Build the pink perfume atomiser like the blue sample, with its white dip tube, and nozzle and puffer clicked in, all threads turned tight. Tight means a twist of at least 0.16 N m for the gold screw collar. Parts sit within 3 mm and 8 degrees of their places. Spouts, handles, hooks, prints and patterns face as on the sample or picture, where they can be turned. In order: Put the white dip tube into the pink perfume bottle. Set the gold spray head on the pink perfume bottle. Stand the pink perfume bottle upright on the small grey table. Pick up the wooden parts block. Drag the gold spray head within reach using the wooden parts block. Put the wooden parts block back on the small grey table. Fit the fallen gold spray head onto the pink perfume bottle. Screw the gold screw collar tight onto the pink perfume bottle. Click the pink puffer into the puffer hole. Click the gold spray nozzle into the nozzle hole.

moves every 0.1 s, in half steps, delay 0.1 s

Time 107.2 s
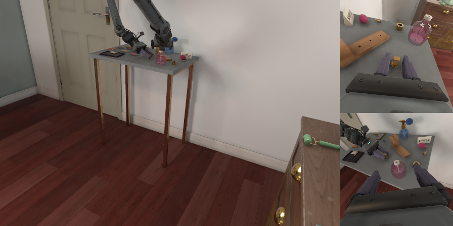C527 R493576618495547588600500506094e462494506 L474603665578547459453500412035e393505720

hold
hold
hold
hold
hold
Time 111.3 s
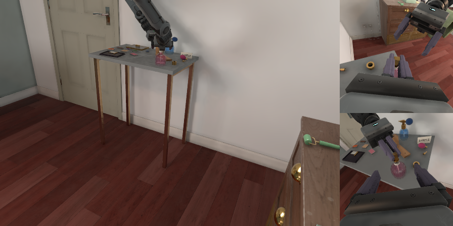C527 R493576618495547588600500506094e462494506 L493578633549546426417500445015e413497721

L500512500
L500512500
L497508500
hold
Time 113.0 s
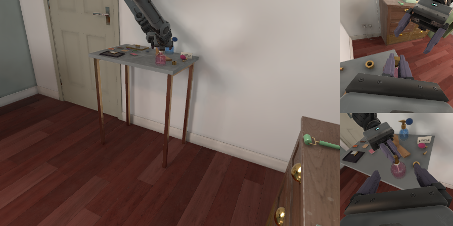C527 R493576618495547588600500506094e462494506 L493581633549546426417500445015e413499720

hold
hold
L497496506
L488486516501500501500
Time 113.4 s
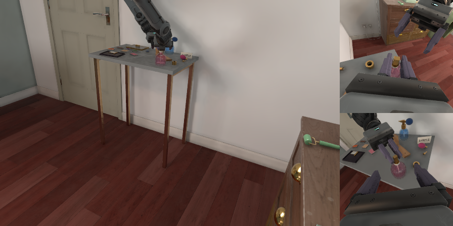C527 R493576618495547588600500506094e462494506 L493581633549546426417500445026e413499720

L485478528501496507525
L494482529498486521500
L506492522494474535500
L521502511491462549500
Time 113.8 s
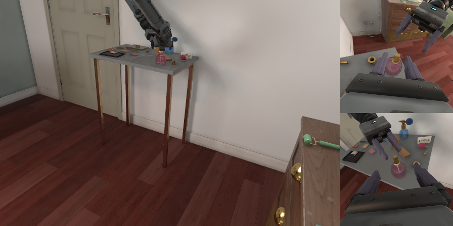C527 R493576618495547588600500506094e462494506 L491577638549551429422490439051e410494725

L528510504489456559500
L531512501489454562500
L528514504490454563500
L527516505490452563500
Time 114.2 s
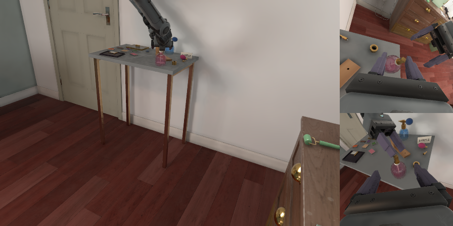C527 R493576618495547588600500506094e462494506 L496579639546564439452460422051e414495723

L525520504492450562500
L525522504497444557500
L524524505502440552500
L520528507503438551500
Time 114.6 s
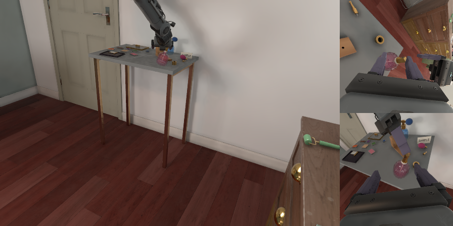C527 R493576618495547588600500506094e462494506 L503580640535579449507444418052e423497717

L515530508503436551500
L510534508506436548500
L505538506508434544500
L517528504510430534500
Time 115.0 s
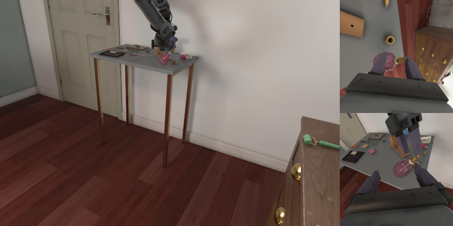C527 R493576618495547588600500506094e462494506 L508585641524590465563458435051e432501707

L520526507514428528500
L517528506516426526500
L513530505514426528500
L514526503513426526500
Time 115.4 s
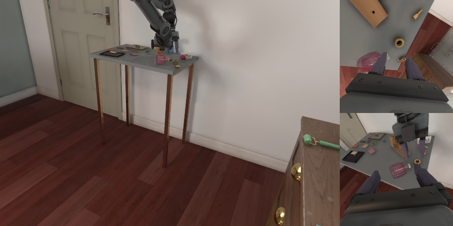C527 R493576618495547588600500506094e462494506 L511591642516598485596481478051e440505693

L514524503513434523500
L508518503512450519500
L504512502508468512500
L501506501504486504500
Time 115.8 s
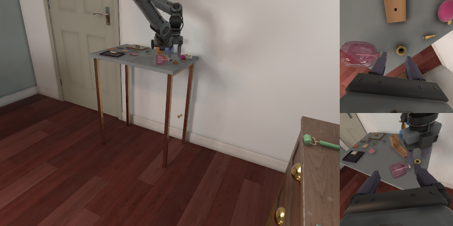C527 R493576617495547588600500506094e462494506 L514596643502600498597498525051e449504676

hold
L501500501500500500500
hold
hold
